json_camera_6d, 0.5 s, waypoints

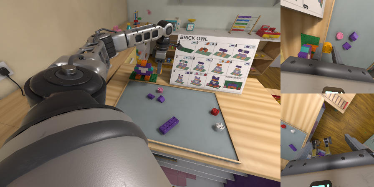R 505 116 45, 0 73 68, 50 59 -63, 110. L 109 -136 635, 0 74 68, -23 66 -72, 30. Base. Head 60 43. Camera 455, 0 -73 -68
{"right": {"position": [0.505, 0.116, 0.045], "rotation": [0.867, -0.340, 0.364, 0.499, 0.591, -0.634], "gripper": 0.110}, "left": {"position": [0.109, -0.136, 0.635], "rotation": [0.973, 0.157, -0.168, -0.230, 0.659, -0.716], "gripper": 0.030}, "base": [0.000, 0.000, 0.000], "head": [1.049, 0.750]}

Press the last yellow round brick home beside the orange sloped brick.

{"right": {"position": [0.505, 0.116, 0.045], "rotation": [0.867, -0.340, 0.365, 0.499, 0.591, -0.634], "gripper": 0.110}, "left": {"position": [0.060, -0.222, 0.683], "rotation": [0.971, 0.169, -0.169, -0.238, 0.661, -0.711], "gripper": 0.000}, "base": [0.000, 0.000, 0.000], "head": [1.048, 0.750]}
